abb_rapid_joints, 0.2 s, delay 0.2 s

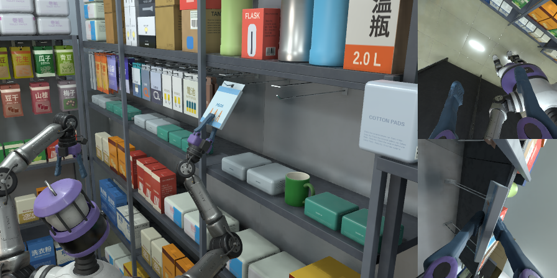R joints 93 22 -33 93 -45 -59 -58, 496 -299 1738, 41 -41 82, -58 58 58, 13. L joints 166 19 -144 62 -26 115 -158, 409 260 1508, 0 0 -100, 0 -100 0, 100. Torso joints 326. Camera -915 -602 2073, 94 21 -27, 22 -98 0
T_ROB_R: MoveAbsJ [92.8,22.2,-32.9,93.5,-45.5,-58.7,-58.5], vmax, fine, tool0;
T_ROB_R: g_MoveTo 13.5;
T_ROB_L: MoveAbsJ [165.7,19.1,-143.9,61.7,-26.2,115.0,-158.2], vmax, fine, tool0;
T_ROB_L: g_MoveTo 100.0;
Set_torso [326.5];

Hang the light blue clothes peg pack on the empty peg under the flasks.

T_ROB_R: MoveAbsJ [93.3,21.6,-33.1,94.5,-44.9,-59.8,-59.7], vmax, fine, tool0;
T_ROB_R: g_MoveTo 0.5;
T_ROB_L: MoveAbsJ [165.8,19.2,-143.9,61.8,-26.2,115.0,-158.2], vmax, fine, tool0;
